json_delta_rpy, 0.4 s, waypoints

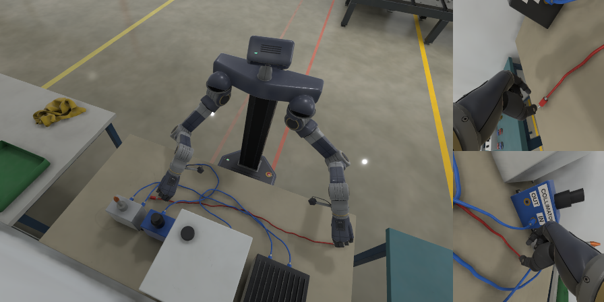R 615 -248 67, 12 -44 -89, 96 27 0, 16, tips 15 25 124, 15 68 125, 7 43 74, -10 40 66, -22 39 59. L 515 531 72, -6 44 -89, -99 -13 0, 16, tips 15 -25 124, 15 -69 126, 6 -44 74, -10 -40 66, -21 -39 59. Base. Camera 945 148 1058, -55 -19 -81, -37 93 4

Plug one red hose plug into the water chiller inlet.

{"right": {"position": {"x": 0.1, "y": 0.5, "z": -0.9}, "rotation": {"roll": 0.0, "pitch": 0.0, "yaw": -0.2}, "thumb": {"thumb_x": 0.2, "thumb_y": -0.1, "thumb_z": 0.0}, "index": {"index_x": -0.1, "index_y": -0.3, "index_z": 0.0}, "middle": {"middle_x": 0.0, "middle_y": 0.1, "middle_z": 0.2}, "ring": {"ring_x": 0.0, "ring_y": -0.1, "ring_z": -0.1}, "little": {"little_x": 0.2, "little_y": 0.1, "little_z": -0.2}}, "left": {"position": {"x": 0.0, "y": 9.7, "z": -7.4}, "rotation": {"roll": 0.3, "pitch": -0.1, "yaw": 0.9}, "thumb": {"thumb_x": -0.1, "thumb_y": 0.0, "thumb_z": 0.0}, "index": {"index_x": -0.2, "index_y": 0.8, "index_z": 0.0}, "middle": {"middle_x": -0.1, "middle_y": -0.3, "middle_z": -0.6}, "ring": {"ring_x": -0.1, "ring_y": 0.1, "ring_z": 0.0}, "little": {"little_x": -0.4, "little_y": -0.2, "little_z": -0.5}}}
